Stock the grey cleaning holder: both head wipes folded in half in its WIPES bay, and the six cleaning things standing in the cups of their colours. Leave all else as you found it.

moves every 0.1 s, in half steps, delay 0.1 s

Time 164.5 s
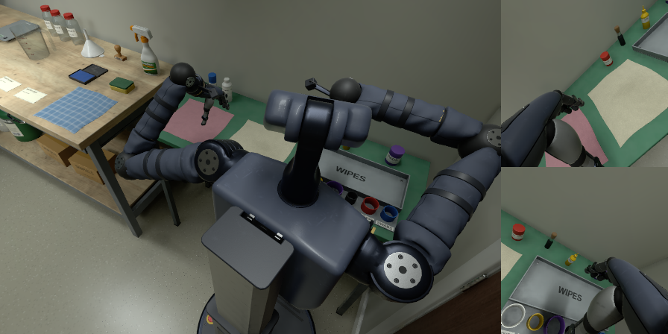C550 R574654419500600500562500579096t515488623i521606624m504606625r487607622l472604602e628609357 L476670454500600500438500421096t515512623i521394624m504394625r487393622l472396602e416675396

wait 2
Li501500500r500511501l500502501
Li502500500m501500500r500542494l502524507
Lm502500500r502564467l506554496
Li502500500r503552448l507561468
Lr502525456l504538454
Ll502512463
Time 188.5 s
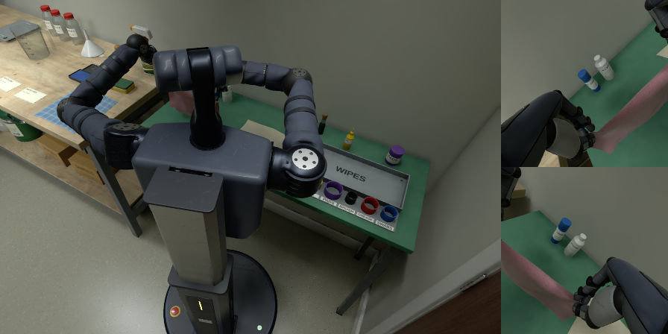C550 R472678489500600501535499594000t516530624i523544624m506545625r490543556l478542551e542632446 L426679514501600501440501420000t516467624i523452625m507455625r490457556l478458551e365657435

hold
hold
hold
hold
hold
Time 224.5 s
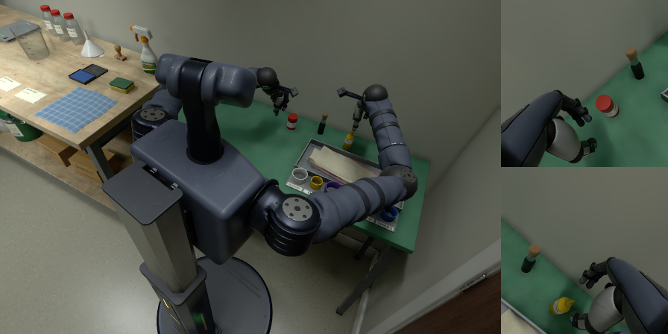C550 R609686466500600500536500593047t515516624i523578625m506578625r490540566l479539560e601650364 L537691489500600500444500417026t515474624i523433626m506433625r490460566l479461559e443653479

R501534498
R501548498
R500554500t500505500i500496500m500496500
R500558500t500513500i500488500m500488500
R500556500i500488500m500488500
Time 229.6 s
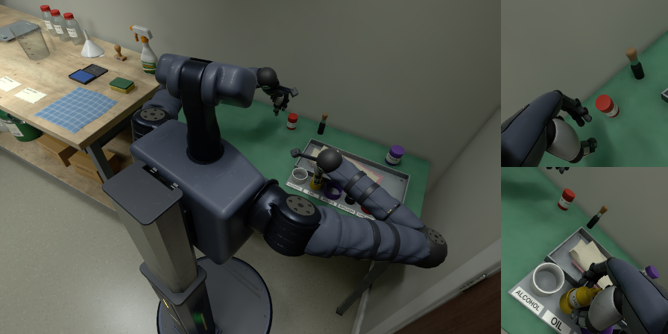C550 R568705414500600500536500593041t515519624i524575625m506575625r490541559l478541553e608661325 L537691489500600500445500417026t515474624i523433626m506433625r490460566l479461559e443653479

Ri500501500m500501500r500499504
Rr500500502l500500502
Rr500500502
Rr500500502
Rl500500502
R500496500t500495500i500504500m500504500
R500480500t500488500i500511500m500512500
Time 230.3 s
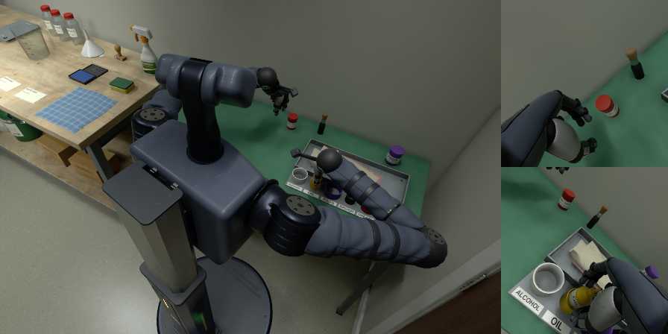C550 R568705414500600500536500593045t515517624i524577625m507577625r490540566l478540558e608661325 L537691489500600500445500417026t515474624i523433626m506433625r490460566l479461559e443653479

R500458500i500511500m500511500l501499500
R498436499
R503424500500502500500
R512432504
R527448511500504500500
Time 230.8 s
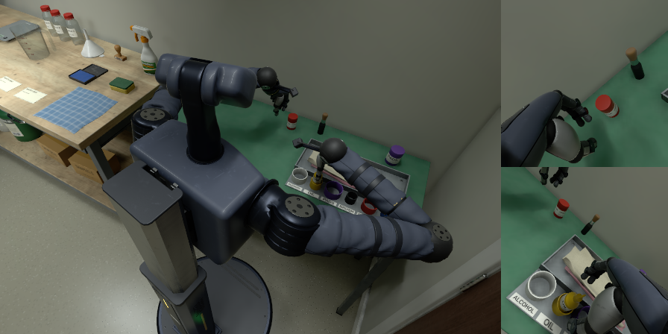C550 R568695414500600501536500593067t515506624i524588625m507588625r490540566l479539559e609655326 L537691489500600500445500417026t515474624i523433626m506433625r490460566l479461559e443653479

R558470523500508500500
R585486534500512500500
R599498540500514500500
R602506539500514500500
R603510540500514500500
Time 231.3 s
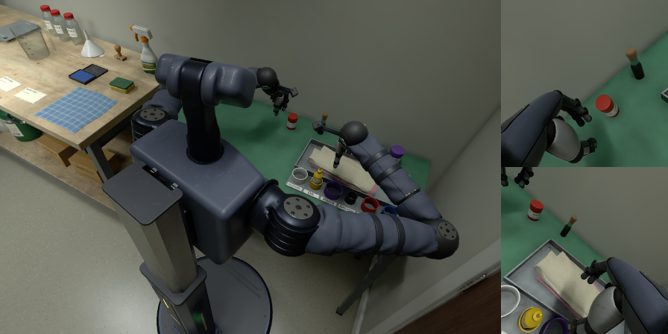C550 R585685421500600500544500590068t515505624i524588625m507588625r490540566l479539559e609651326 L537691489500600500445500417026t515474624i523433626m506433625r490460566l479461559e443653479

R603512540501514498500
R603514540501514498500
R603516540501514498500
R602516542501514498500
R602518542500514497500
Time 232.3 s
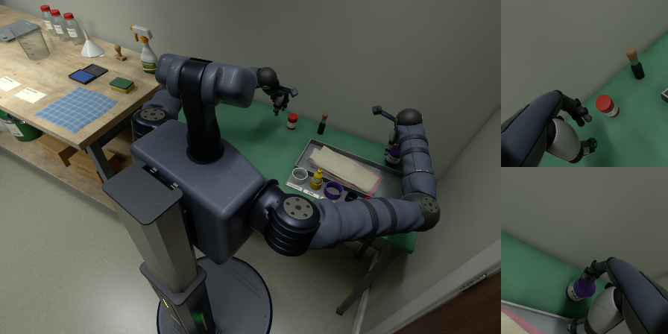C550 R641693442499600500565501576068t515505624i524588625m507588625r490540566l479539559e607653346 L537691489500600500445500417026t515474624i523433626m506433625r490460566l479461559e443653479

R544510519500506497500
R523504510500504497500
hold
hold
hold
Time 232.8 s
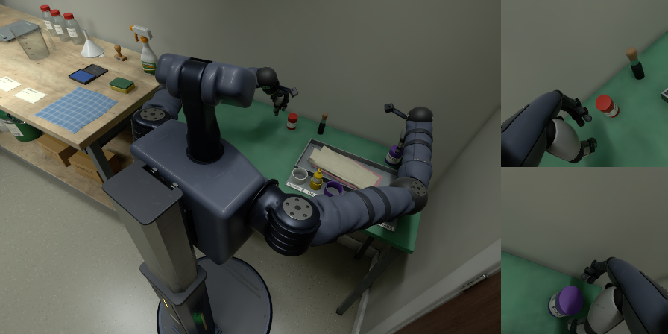C550 R652695447500600500569500572068t515505624i524588625m507588625r490540566l479539559e604652355 L537691489500600500445500417026t515474624i523433626m506433625r490460566l479461559e443653479

R498512503
R496522505
R496534505
R498538503t500506500i500495500m500496500
R497532500t500513500i500487500m500488500
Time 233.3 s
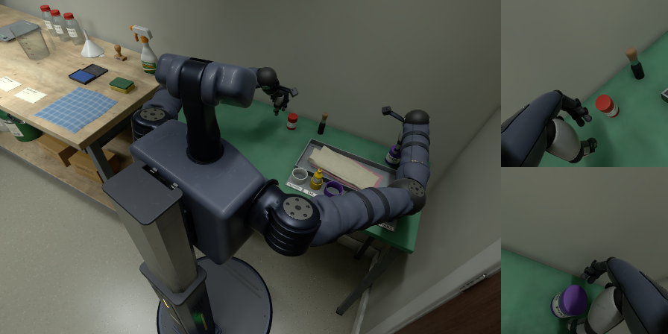C550 R651699448500600500569500572068t515505624i524588625m507588625r490540566l479539559e604654356 L537691489500600500445500417026t515474624i523433626m506433625r490460566l479461559e443653479

R498522499m500488500
R500510500t500503500i500499500m500499500
R500504500t501506500i500499500m500499500r500500498l500501499
Rt501511499i499497500m500498500r500500497l500500497
Rt501513498i499494499m500494499r500500497l501500497
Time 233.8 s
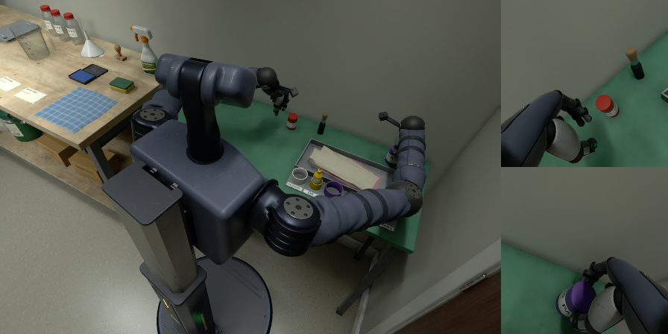C550 R651705448500600500569500572050t515515624i524580625m507580625r490540566l479539559e603656356 L537691489500600500445500417026t515474624i523433626m506433625r490460566l479461559e443653479

Rt501513498i499492499m500493499r500500497l501500497
Rr500500497
R500498500r500500497l500500498
R500482500t500512498r500500497l500500498
R495466496r500500497l500500498
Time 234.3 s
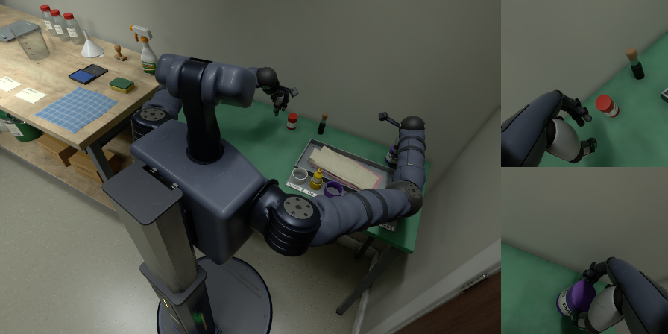C550 R651704448500600500569500572046t515518624i524578625m507579625r490540561l479539555e603656356 L537691489500600500445500417026t515474624i523433626m506433625r490460566l479461559e443653479

R477454484
R454452471500498500500r500501498l500501498
R434456458500496500500
R422462451500494500500
R414468448r499501499l500501499
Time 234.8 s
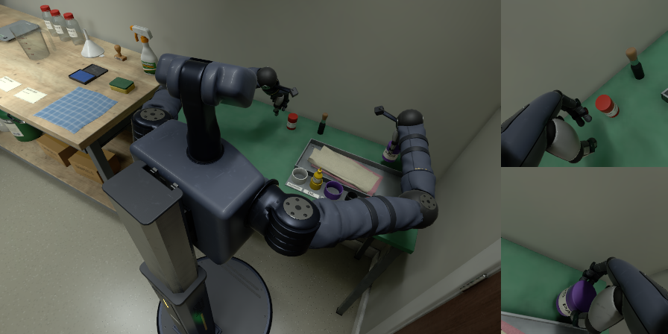C550 R640693441501600500568499574046t515518624i524578625m507579625r491541558l479540552e607653346 L537691489500600500444500417026t515474624i523433626m506433625r490460566l479461559e443653479

R412472446499496502500
R412476446499494502500
R411480445500494503500r500501499l500501500
R411484445500496503500
R411486445499494502500
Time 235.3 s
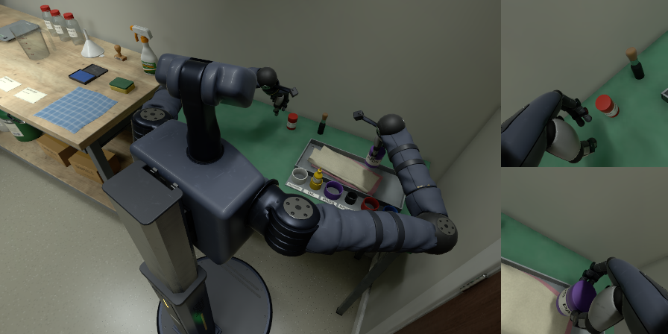C550 R617686426501600501564499577046t515518624i524578625m507579625r490542556l478542551e609651329 L537691489500600500444500417026t515474624i523433626m506433625r490460566l479461559e443653479

R410488447
R410492447499494502500
R411498445
R414504448498496503500
R425514456498496503500
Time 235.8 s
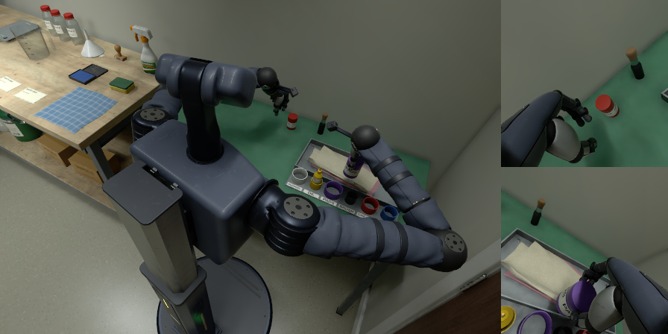C550 R593684412501600501561499579046t515518624i524578625m507579625r490542556l478542551e609649318 L537691489500600500445500417026t515474624i523433626m506433625r490460566l479461559e443653479

R443526465499496502500
R469534481
R489534494
R497520500
R500506500
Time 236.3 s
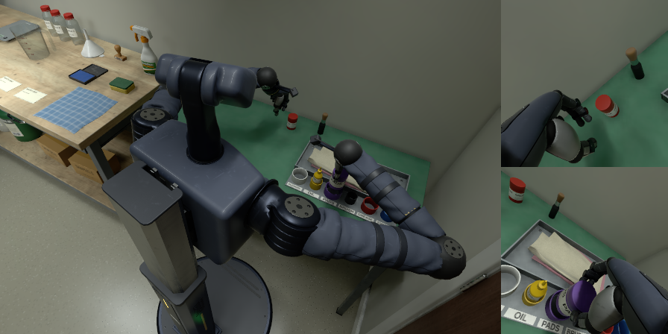C550 R583691406500600500559500581046t515518624i524578625m507579625r490542556l478542551e608652315 L537691489500600500445500417026t515474624i523433626m506433625r490460566l479461559e443653479

hold
hold
R500514500
R500530500
R497540500
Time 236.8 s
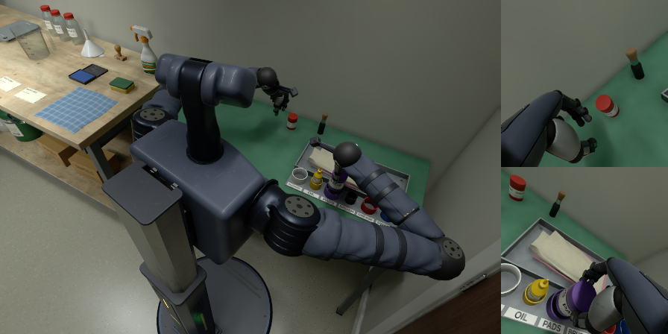C550 R583694406500600500559500581046t515518624i524578625m507579625r490542556l478542551e608653315 L537691489500600500445500417026t515474624i523433626m506433625r490460566l479461559e443653479

R498540499
R500536500
R500530500t501510499i500495500m500495499r500501500
R500518500t500503500i500498500m500498500
Rt500499500i500501500m500501500r500499500
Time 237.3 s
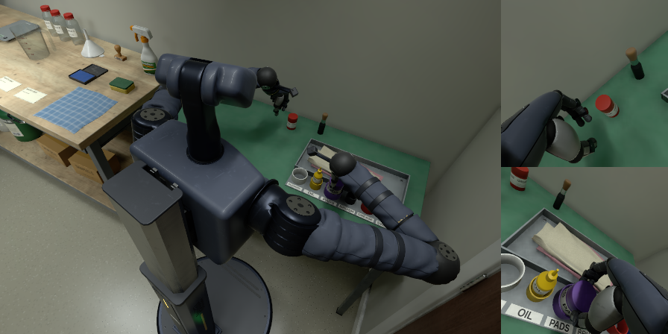C550 R582703406500600500559500581046t515518624i524578625m507579625r490542556l478542551e607657314 L537691489500600500445500417026t515474624i523433626m506433625r490460566l479461559e443653479

Rt500498500i500502500m500502500r500499500
Rt500497500i500504500m500504500
Rt500496500i500504500m500505500
Rt500491500i500507500m500507500r500500503l501498502
Rr500499504l500499503
Rr500499507l501498506
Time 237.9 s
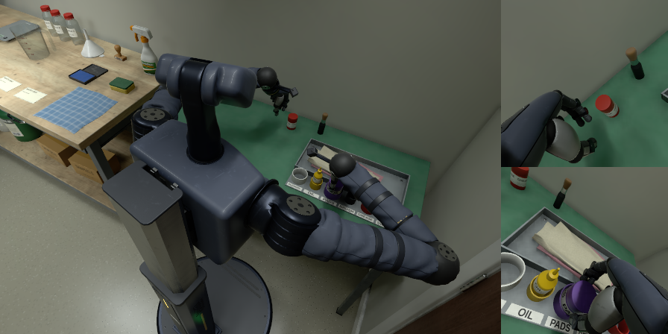C550 R583703406500600500559500581058t515512625i524583625m507585625r490541557l478541551e607657314 L537691489500600500445500417026t515474624i523433626m506433625r490460566l479461559e443653479

hold
Rr500500504l500500503
Rl500500502
Rr500500502l500500502
hold
hold
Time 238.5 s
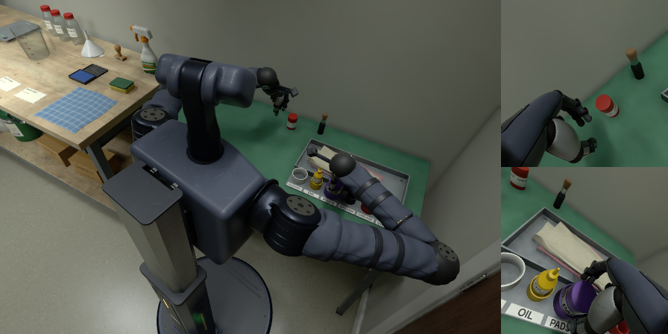C550 R583703406500600500559500581066t515506624i524587625m507588625r490540565l479539559e607657314 L537691489500600500445500417026t515474624i523433626m506433625r490460566l479461559e443653479

R500482500
R499464502t500504500i500496500m500496500
R500454513t500512500i500488500m500488500
R499454530i500488500m500488500
R500462558500502500500t500511500i500489500m500488500
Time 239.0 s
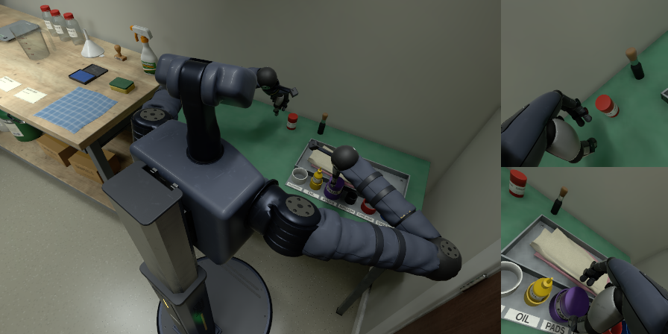C550 R583697407500600500559500580058t515510625i524582625m507583625r490540566l479540559e608655316 L537691489500600500445500417026t515474624i523433626m506433625r490460566l479461559e443653479

R503470584500504500500t500503500m500495500
R503476596500504500500t500502500m500496500
R502482601500506500500t500503500
R502486601t501503499i499498499m500497499
R502488601501504498500t500503500i499500500m499500500
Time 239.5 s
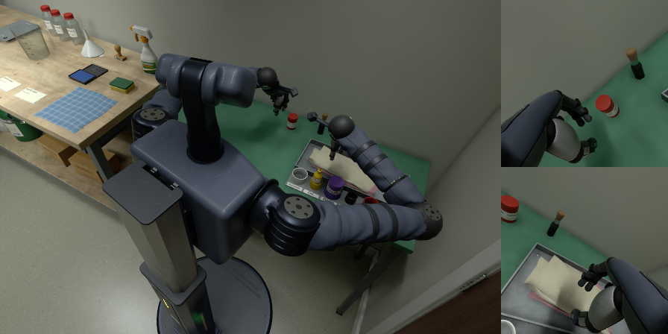C550 R583689431499600500562501578036t515520625i524571625m507571625r490540566l479540559e608655339 L537691489500600500445500417026t515474624i523433626m506433625r490460566l479461559e443653479

R502492601501504498500t500501500m500501500
R504494602501506498500i500501500
R504494602501506498500
R504494602501504498500
R502496601503504500500
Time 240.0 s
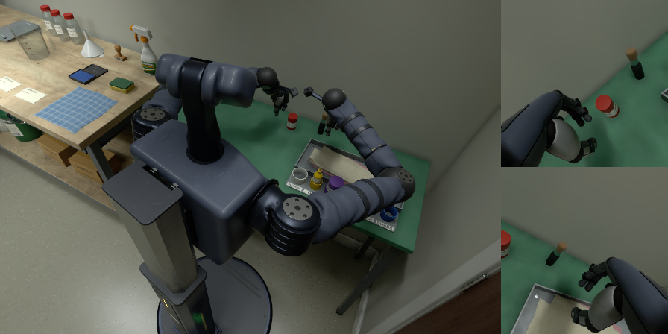C550 R584687456500600499565501576035t515522624i523571625m507572625r490540566l479540559e600652364 L537691489500600500445500417026t515474624i523433626m506433625r490460566l479461559e443653479

R503496599503504500500
R504498595501504498500
R503498586501504498500
R502500565503504500500
R502500542
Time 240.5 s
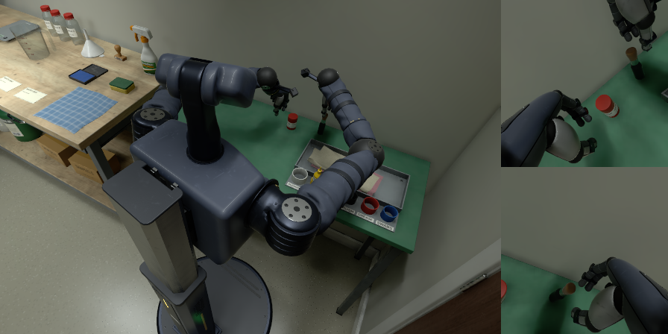C550 R584686484499600499568501573035t515522624i523571625m507572625r490540566l479540559e585648386 L537691489500600500445500417026t515474624i523433626m506433625r490460566l479461559e443653479

R504500521
hold
hold
hold
R502518501
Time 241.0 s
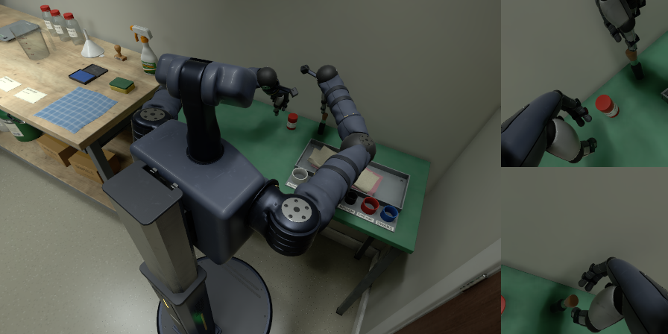C550 R585686488500600500569500573035t515522624i523571625m507572625r490540566l479540559e580647390 L537691489500600500444500417026t515474624i523433626m506433625r490460566l479461559e443653479

R502538501
R502554501
R501558498t500504500i500497500m500496500
R498552499t500512500i500490500m500488500
R500538500t500512500i500490500m500488500
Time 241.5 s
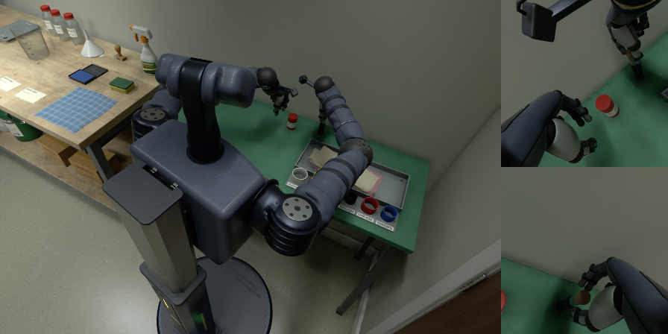C550 R585698488500600500569500573031t515524624i523570625m507570625r490540566l479540559e580652390 L537691489500600500445500417026t515474624i523433626m506433625r490460566l479461559e443653479

R500520500t500505500i500490500m500495500
Rt500504500i500496500m500496500
Rt500502499i500501500m500499499
Rt501508498i500500499m500496499r500500499l500500499
Rt501509497i500498499m499496498r500500497l500500497
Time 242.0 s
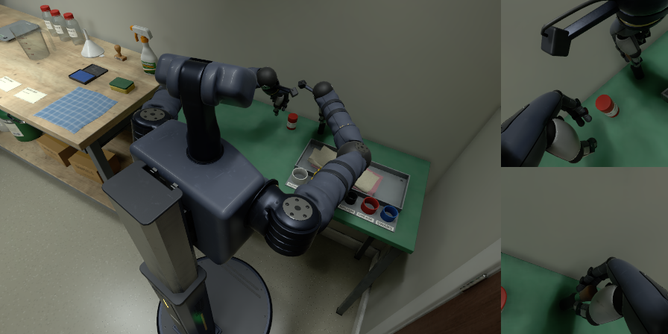C550 R585702488500600500569500573014t515533625i523561625m507560625r490540566l479540559e579654389 L537691489500600500445500417026t515474624i523433626m506433625r490460566l479461559e443653479

Rl501500497
R500498500i499496499m499495498r500500497
R501482498m500495498r500500497l501501498
R501464493l500500498e507492498
R507454472r500500497l500500498
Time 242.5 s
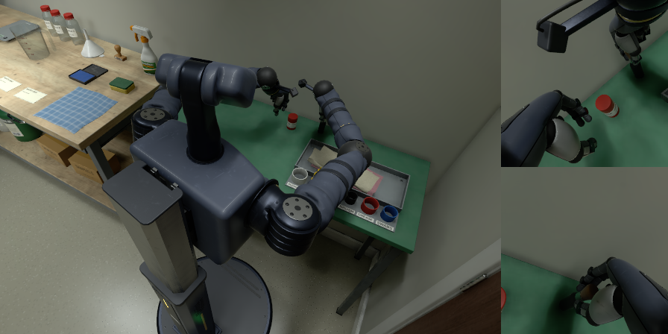C550 R585699488500600500569500573011t515534624i523561625m506560625r490540561l479540555e580654389 L537691489500600500445500417026t515474624i523433626m506433625r490460566l479461559e443653479

R512452446r500500497l500500498
R521454422t500508498l500501498
R522460408t500509497i499496499m500494498r500501498l500501498
R522466401t500511497i499495499l500501498
R522472401r499501498
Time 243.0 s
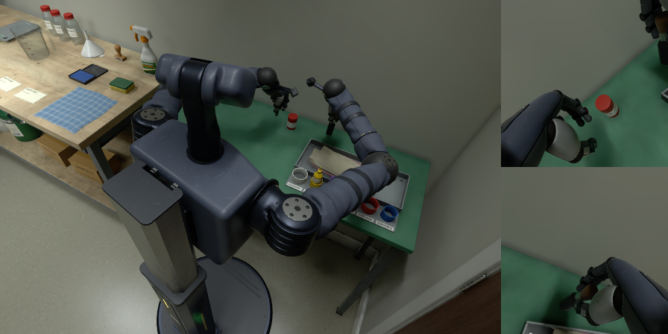C550 R589688470500600501569499572011t515534624i523561625m506560625r491541558l479541552e593651376 L537691489500600500444500417026t515474624i523433626m506433625r490460566l479461559e443653479

R522476401l500501499
R524478399r499501499
R522482398
R522484398
R525486397
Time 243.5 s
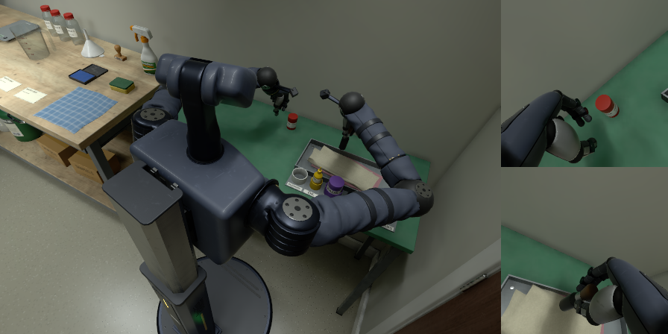C550 R596681443500600501569499572011t515535624i523561625m506560625r490542556l478542551e606650352 L537691489500600500444500417026t515474624i523433626m506433625r490460566l479461559e443653479

R525490397
R523496396
R522502401
R520514416
R514524437
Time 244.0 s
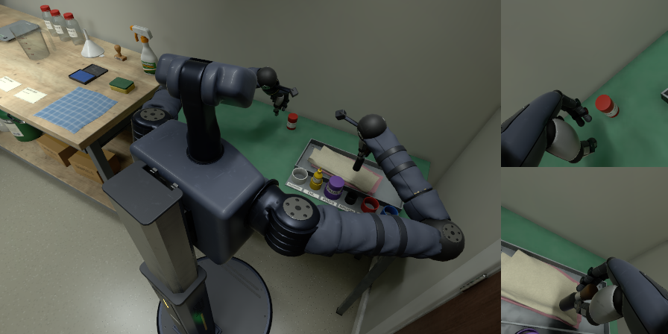C550 R602680415500600501569499572011t515535624i523561625m506560625r490542556l478542551e610648324 L537691489500600500444500417026t515474624i523433626m506433625r490460566l479461559e443653479

R507530465
R503532490
R500522500
hold
hold
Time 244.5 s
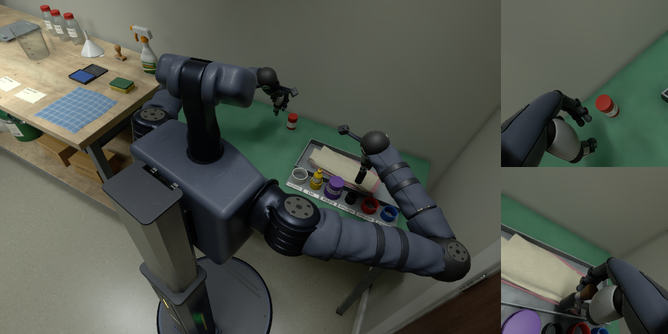C550 R603687409500600500569500573011t515535624i523561625m506560625r490542556l478542551e608650313 L537691489500600500445500417026t515474624i523433626m506433625r490460566l479461559e443653479

hold
R493502487
R485504473
R480504464
R477504459
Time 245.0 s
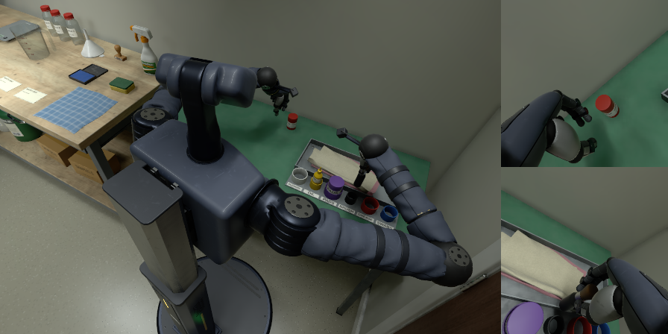C550 R601688405500600500569500573011t515535624i523561625m506560625r490542556l478542551e608650311 L537691489500600500444500417026t515474624i523433626m506433625r490460566l479461559e443653479

R480504464t499510497i500494498r500501499
R485506473
R493518487
R495530496
R500538500
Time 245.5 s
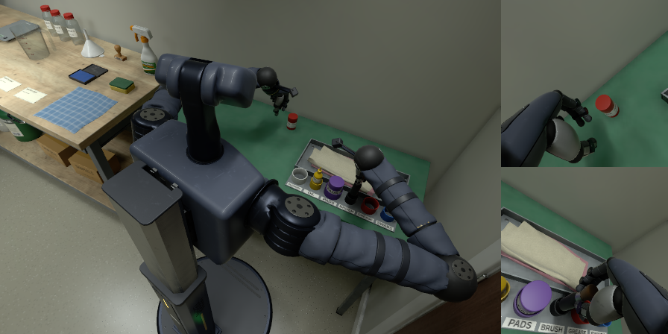C550 R597691398500600500569500572011t514534624i524560625m506560625r490543556l478542551e606649303 L537691489500600500444500417026t515474624i523433626m506433625r490460566l479461559e443653479

R500540500
R500536500
R500530500t501508498i499497499m500495498
R500518500t500503499i500499499m500498499
Rt500499500i500501500m500501500
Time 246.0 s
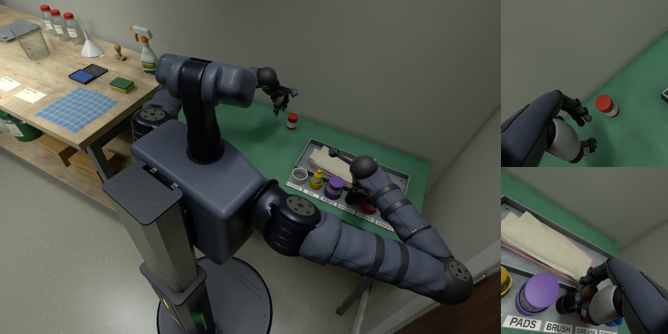C550 R598700398500600500569500572011t514534624i524560625m506560625r490543556l478542551e606652303 L537691489500600500445500417026t515474624i523433626m506433625r490460566l479461559e443653479

Rt500498500i500502500m500502500
Rt500497500i500503500m500504500
Rt500496500i500504500m500505500
Rt500492500i500508500m500509500r500498504l500498504
Rm500507500r500499504l500499503
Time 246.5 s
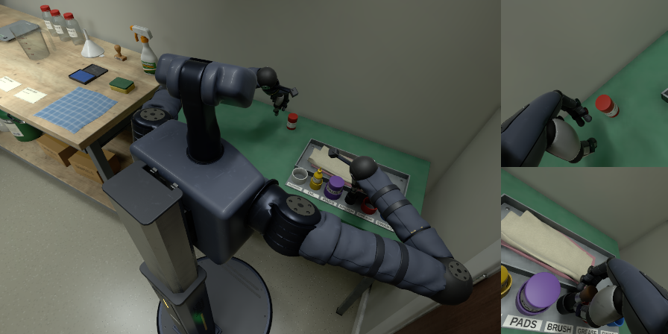C550 R598700398500600500569500572020t514530624i524564625m506565625r490543556l478542551e606652302 L537691489500600500445500417026t515474624i523433626m506433625r490460566l479461559e443653479

Rt501495500r500498507l501498506
Rl501500503
Rr500500504l500500503
Rt500499500r500500502l500500502
Rr500500502
Rr500500502
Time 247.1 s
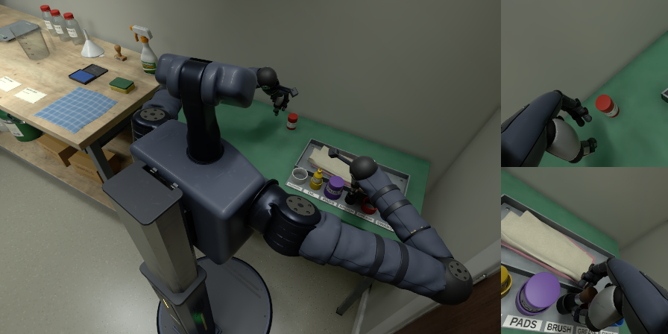C550 R598700398500600500569500572032t515524624i524570625m507571625r490541564l478540558e606652302 L537691489500600500445500417026t515474624i523433626m506433625r490460566l479461559e443653479

Rl501500501
R500496500r500500501 L498500503t500503500i500496500m500497500
R500482500l500499501 L486498514500498500500t500507500i500492500m500493500
R498462499l500499501 L469496529
R497446500 L450492547500496500500e450488502
R500436503 L433490562500492500500e439482500
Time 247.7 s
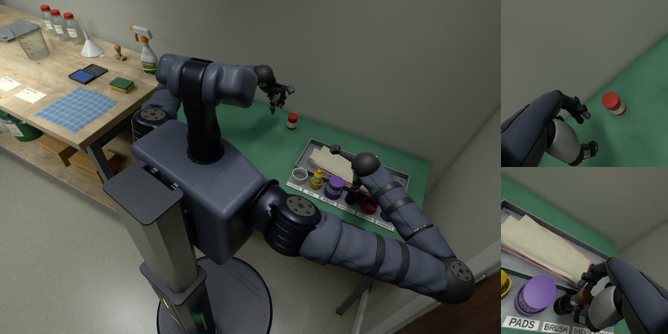C550 R598695398500600500569500573032t515523624i524570625m507571625r490540566l478539560e606651303 L532691493500600500445500416039t515480624i523426626m506426626r490460566l479461559e440653479

R514442518 L426490571500490500500
R527454534 L423490575498492499500
R529472538 L421490578500492500500
R524484531 L421490578500492500500
R512492517 L422490576500490500500
